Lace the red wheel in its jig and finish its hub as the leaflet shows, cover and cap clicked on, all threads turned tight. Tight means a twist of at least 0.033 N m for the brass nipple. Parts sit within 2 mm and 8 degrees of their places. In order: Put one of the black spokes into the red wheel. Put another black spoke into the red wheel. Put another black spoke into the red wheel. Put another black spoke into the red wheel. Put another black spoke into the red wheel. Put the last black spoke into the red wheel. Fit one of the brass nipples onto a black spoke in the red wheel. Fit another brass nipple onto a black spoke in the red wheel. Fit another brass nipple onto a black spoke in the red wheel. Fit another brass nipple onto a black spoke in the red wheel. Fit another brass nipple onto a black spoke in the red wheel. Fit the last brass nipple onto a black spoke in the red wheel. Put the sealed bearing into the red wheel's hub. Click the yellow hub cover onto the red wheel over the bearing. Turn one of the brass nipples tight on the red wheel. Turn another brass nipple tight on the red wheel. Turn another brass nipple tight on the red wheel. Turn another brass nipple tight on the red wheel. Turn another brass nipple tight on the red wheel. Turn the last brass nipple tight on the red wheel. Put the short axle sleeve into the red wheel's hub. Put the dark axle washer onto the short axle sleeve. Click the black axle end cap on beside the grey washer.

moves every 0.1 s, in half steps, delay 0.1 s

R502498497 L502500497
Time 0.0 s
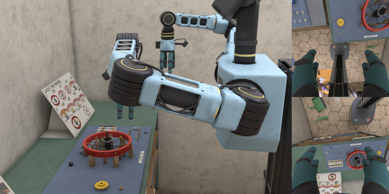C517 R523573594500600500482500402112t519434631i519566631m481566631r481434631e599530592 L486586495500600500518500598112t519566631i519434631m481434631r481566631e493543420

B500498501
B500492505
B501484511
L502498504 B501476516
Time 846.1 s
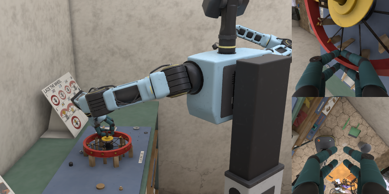C517 R600586639500600500580500561013t519486631i519515631m481515631r481486631e667560619 L454648588551583523417555487000t519507630i519492630m481494628r481505628e459584508

hold
hold
Lt500492496i500515493m500512494r500488494
Lt500498499i500504499m500503499r500497499
Lt500502500i500498500m500498500r500502500
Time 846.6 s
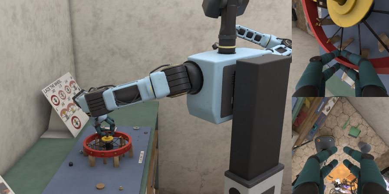C517 R600586640500600500580500561013t519486631i519515631m481515631r481486631e667560619 L454648588550584523416553488000t519508630i519492630m481494629r481505629e459584508

Lm500499500
hold
hold
L501498498501502503500
L500492496502504513500
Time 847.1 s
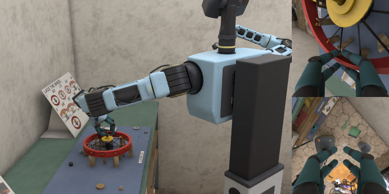C517 R599586640500600500580500561013t519486631i519515631m481515631r481486631e667560619 L454648588549584523416553488003t519509630i519490630m481492629r481507629e459584508

L503488495503510533500t500502500i500499500m500499500r500501500
L510484492506518563500
L519484493507528587500
L528488494507536606500
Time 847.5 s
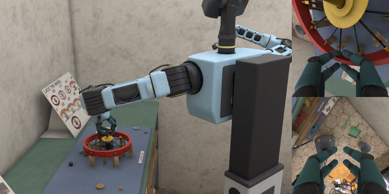C517 R599586640500600500580500561013t519486631i519515631m481515631r481486631e668560619 L454647587530593522405532495006t519511630i519488630m481492629r481508629e457581504

L530496497508540616500t500502501i500499501m500496502r500505502
L531504500507540617500m500496502
L527508502505536609500r500504502e503514533
L518510504503528589500e505522541
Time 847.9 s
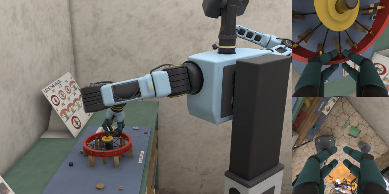C517 R600586639500600500580500561013t519486631i519515631m481515631r481486631e667560619 L457647586471592525408466518009t519513631i519488631m481489631r481512630e457578499

L511510505503520568500e507522542
L505510503500514545500
L503506502500508526500i500502499m500501499r500499499
L502504501t500498499i500506498m500505498r500495498
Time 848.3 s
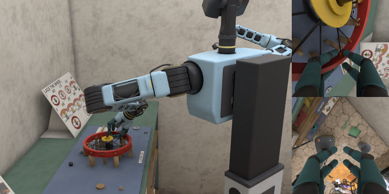C517 R599586640500600500580500561013t519486631i519515631m481515631r481486631e667560619 L459648587442575532430434527008t519512631i519488631m481488631r481513631e457581505

hold
L498502499501500503500i500503499
L498502499
hold
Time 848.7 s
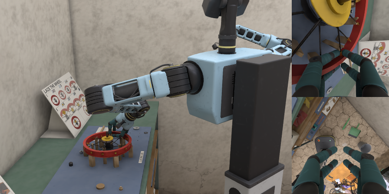C517 R600586640500600500580500561013t519486631i519515631m481515631r481486631e667560619 L459648588440573533433431528003t519511630i519492630m481492629r481509629e458582506

hold
Lt499497499i500505497m500505498r500495498
Lt499491496i500514493m500513494r500487494
Lt499485493i500523487m500521488r500479488
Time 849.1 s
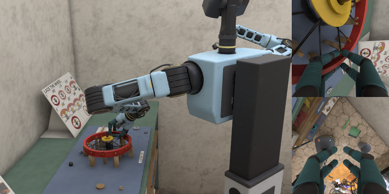C517 R600586639500600500580500561013t519486631i519515631m481515631r481486631e667560619 L459649588440573533433431528001t519510629i519492629m481493629r481507629e458582506

Lt500486493i500523487m500521488r500479488
L499500497499500497500
L499498497499498490500m500520488
L497496498501494479500t500489495i500518490m500516491r500484491
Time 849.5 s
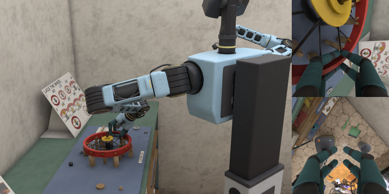C517 R600586640500600500580500561013t519486631i519515631m481515631r481486631e667560619 L459649588440573533432432528000t519508629i519494629m481495628r481506628e458582506

L494494499501490465500t500495498i500510495m500508496r500492496
L492494497500488455500t500496499i500508496m500506497r500494497
L489492498500486451500t500494498i500510495m500508496r500491496
L489494498499484448500t500492497i500513494m500512495r500488495
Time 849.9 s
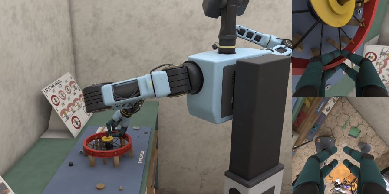C517 R600586640500600500580500561013t519486631i519515631m481515631r481486631e668560619 L458648588455584529418448524000t519509629i519493629m481494629r481506629e457580504

L488494500500482446500t500490496i500516492m500514493r500485493
L488496500500482446500t500489495i500519490m500517491r500483491
L488496500499484445500t500487493i500521487m500519488r500481488
L489496498498484447500t500486493i500523486m500521487r500479487
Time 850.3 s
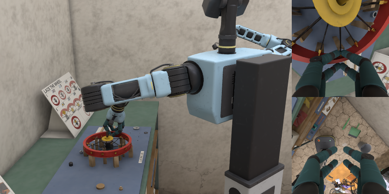C517 R600586640500600500580500561013t519486631i519515631m481515631r481486631e667560619 L457648588480595525404476515000t519508629i519493629m481495629r481505629e457578500

L489498498498484447500
L488498500498482447500
L488498500498482447500i499523486
L489500498498482447500
